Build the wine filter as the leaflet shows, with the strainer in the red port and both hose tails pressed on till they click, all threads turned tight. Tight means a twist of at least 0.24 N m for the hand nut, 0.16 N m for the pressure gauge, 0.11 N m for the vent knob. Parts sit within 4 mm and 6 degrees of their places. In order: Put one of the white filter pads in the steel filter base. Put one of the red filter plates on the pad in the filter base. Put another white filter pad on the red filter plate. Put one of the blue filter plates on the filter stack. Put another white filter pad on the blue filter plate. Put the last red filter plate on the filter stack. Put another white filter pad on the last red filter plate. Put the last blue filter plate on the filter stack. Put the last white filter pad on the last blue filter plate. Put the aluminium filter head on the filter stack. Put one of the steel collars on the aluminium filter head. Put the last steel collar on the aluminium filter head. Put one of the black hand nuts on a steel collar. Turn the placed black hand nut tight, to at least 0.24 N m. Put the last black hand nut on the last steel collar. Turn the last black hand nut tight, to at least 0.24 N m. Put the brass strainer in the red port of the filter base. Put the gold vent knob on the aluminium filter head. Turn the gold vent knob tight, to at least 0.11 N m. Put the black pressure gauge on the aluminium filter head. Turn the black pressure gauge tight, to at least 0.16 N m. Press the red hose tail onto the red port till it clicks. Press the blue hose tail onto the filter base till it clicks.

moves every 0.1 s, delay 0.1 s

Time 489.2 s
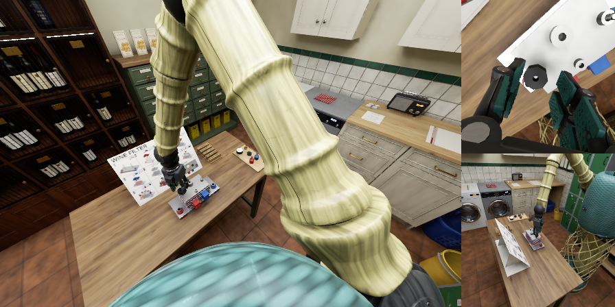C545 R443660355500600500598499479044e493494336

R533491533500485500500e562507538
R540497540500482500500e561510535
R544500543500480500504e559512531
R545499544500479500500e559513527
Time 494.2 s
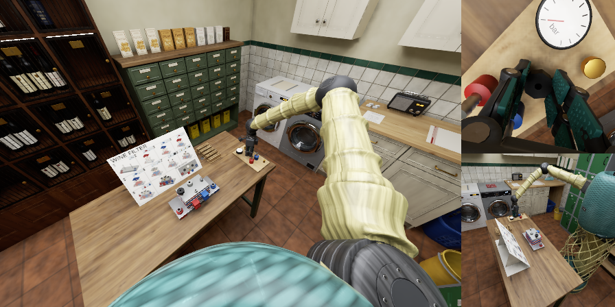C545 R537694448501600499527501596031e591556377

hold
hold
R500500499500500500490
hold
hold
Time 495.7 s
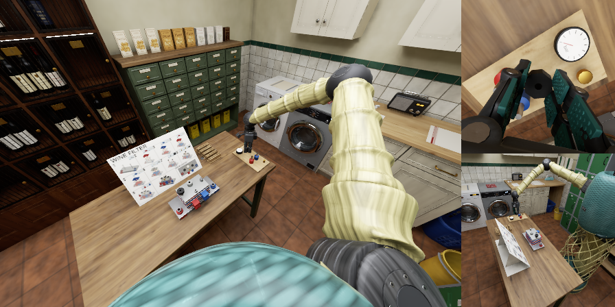C545 R531678442501600500503500600031e595547374

R467455467499460500500e505474490
R466457466499459500500
R464465465499457500500
R462476463499454499500
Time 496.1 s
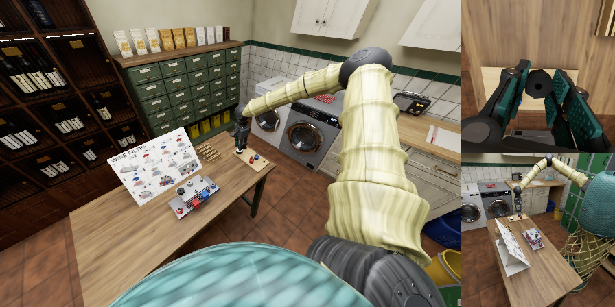C545 R518660428500600501447500585031e598536370

R460487461499452500500
R458495460499450500500
R458499458500449500500
R458500458500449500500
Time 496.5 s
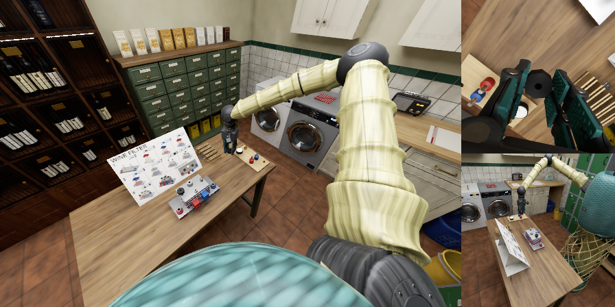C545 R500655412501600500404501528031e594534370

R457501458500449500500
R457504458499449500500
R458507459499449501500e469504509
R459509459499450501500
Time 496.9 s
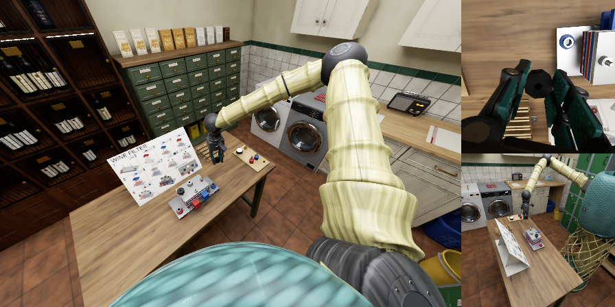C545 R482656394501600500412501453031e583534374

R462509462500453501500
R466508466500459500500
R474507475500469500500
R482505483500479501500
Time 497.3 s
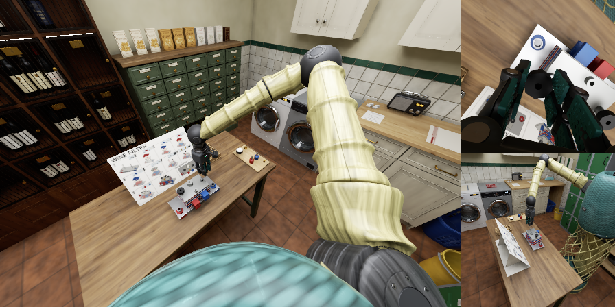C545 R467659379501600501459501409031e569536377

R491503491499489501500
R497501496500495500500
R499499499500498500500
hold
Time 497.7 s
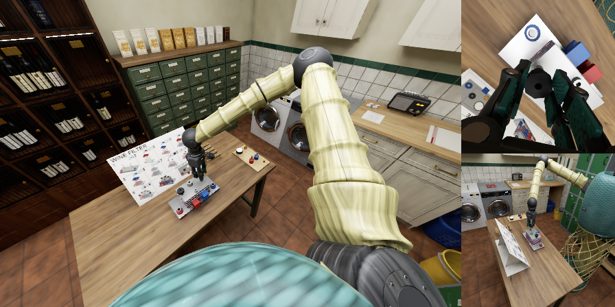C545 R463661375500600500473500404031e564538378

hold
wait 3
R500500500
R501501500
hold
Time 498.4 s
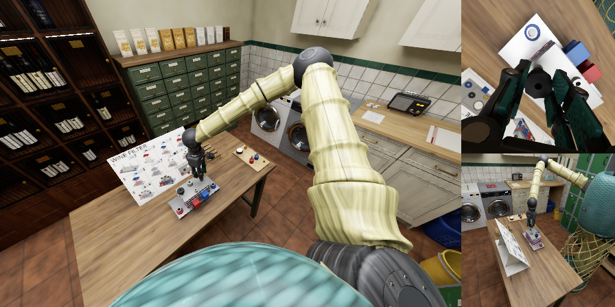C545 R463661375500600500473500404031e564538378

R500500500
hold
hold
hold
R499501500
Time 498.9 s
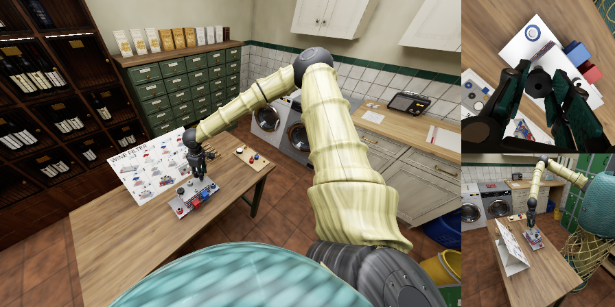C545 R464661375500600500473500404031e564538378

R499504500
R499506500
R499507500500500499500
R500507500
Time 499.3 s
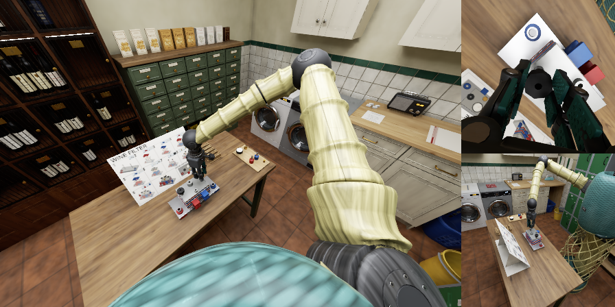C545 R463663376500600500473500404031e564539379

R500507499
R500507499
R500505500
R500503500
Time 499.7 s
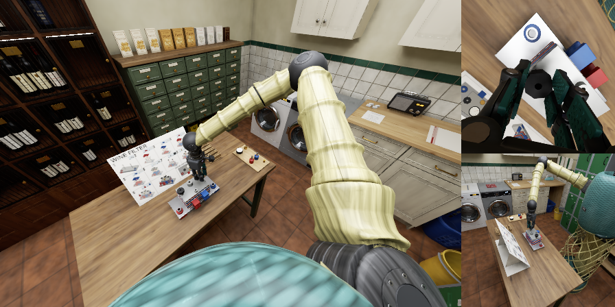C545 R463666375501600500473500404031e562540379

R500501500
hold
hold
R500501500500522500500
R500501500500544500500
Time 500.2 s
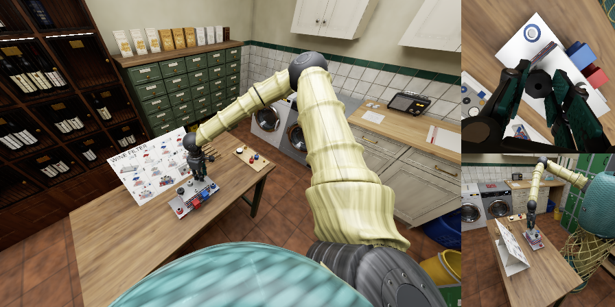C545 R463666375501600500470500405031e562541380

R500501500500553500500
R500501500500553500500
R500501500500553500500
R500501500500553500500
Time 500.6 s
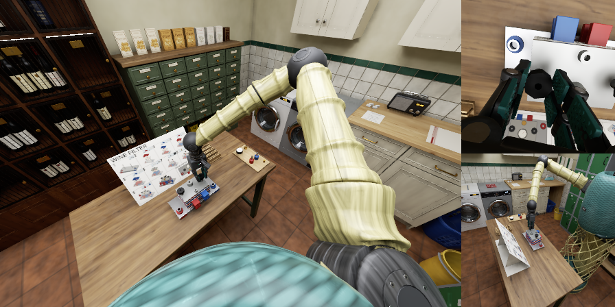C545 R463666376500600500412500453031e560538379

R500501500500553500500
R500501500500552499500
R500501500500552499500e483482494
R500501500500553500500e475472490
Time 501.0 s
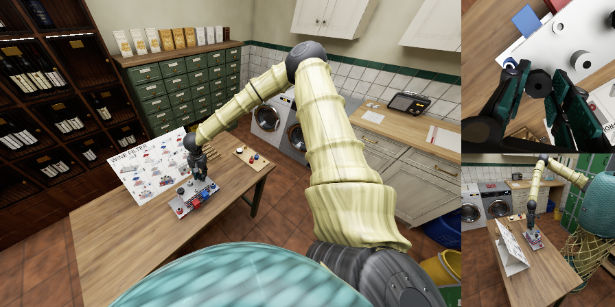C545 R463666376500600500404500529031e558534378

R500501500501553499500
R500501500501553499500
R500501500500553500500e483484492
R500501500500553500500
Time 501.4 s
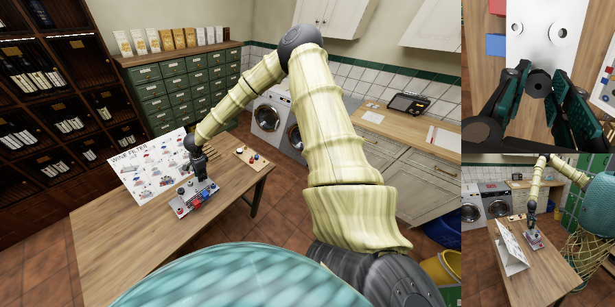C545 R464666376500600500453500588030e549525374

R500501499500555499500
R499501499500555499500
R499502499500555500500e474481488
R499501500500552500500
